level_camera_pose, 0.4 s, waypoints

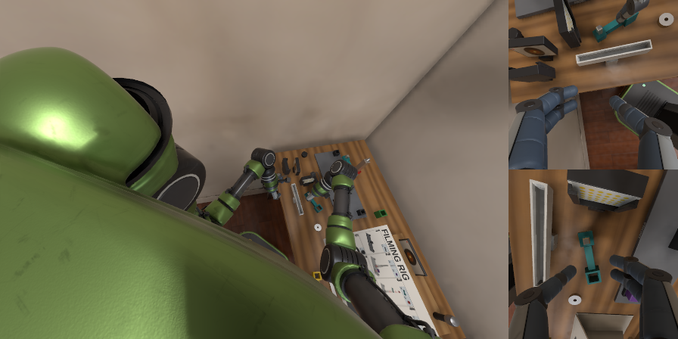R 304 882 280, 10 100 2, 89 -10 45, 48, tips 0 -33 146, 12 31 146, -12 32 147. L 120 850 311, 40 91 11, -7 15 -99, 46, tips 0 32 145, 12 -30 146, -12 -30 146. Base. Camera 962, 0 90 43, 100 0 0
R576720320510600502589490545048t500500500i500500500m500500500 L530713328540591511493515401046t500500500i500500500m500500500 B500500500

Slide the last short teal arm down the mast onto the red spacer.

R576727319507600495588496548039t500505500i500496500m500495500 L530713328540591511493515401045
